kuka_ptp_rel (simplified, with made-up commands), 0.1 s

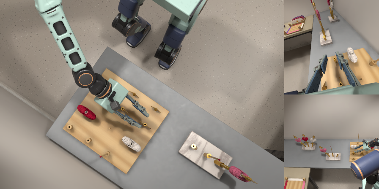R joints 42 65 52 114 9 23 73, 468 220 906, 1 77 -64, 100 -1 0, 36. Torso joints 409. Base. Camera 516 261 2158, -10 -6 -99, -57 82 0

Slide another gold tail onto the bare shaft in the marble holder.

PTP_REL {A1 1.86, A2 0.49, A3 -0.76, A4 -0.90, A5 -0.58, A6 2.15, A7 -1.55}
